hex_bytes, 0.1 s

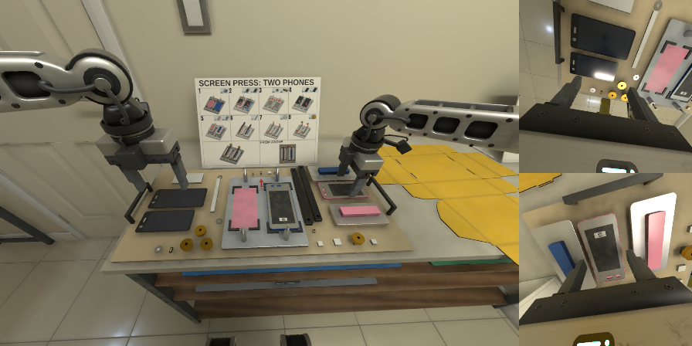R 255 356 361, 0 100 0, 4 0 -100, 72. L -211 267 266, 1 100 0, 100 -1 4, 83. Base. Camera 1229, 0 66 75, 100 0 0

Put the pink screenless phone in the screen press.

8008008008008008005877EE7547E98008008003F9800800800
